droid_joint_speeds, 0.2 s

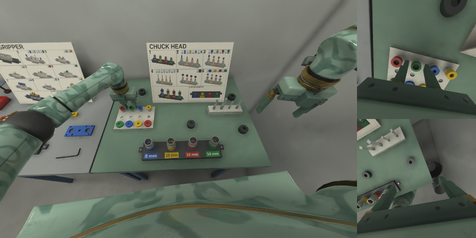R joints 112 88 -101 131 -125 115 -158, 322 -377 216, 0 -1 -100, -28 -96 1, 110. L joints 67 26 -69 70 98 -107 70, 555 196 41, 0 0 -100, -5 -100 0, 39. Torso joints 379. Base. Camera 122 -9 542, 54 -7 -84, -12 -99 0

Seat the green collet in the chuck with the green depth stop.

[0.00, 0.00, 0.00, 0.00, 0.00, 0.00, 0.00, 0.00, 0.00, 0.00, 0.00, 0.00, 0.00, 0.00, 0.00, 0.86, 0.000, 0.000, 0.000, 0.00]
